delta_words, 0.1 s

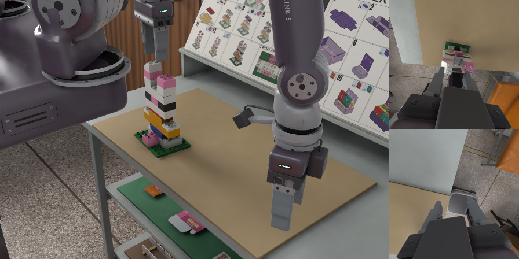R 141 478 586, -1 100 0, -44 0 -90, 60. L -94 394 1049, 1 100 1, 53 0 -85, 47. Base. Camera 639, 0 50 87, 100 1 0

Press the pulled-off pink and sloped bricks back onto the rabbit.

R right 0 L right 17 down 11 near 26 tipaway 0 B500500500
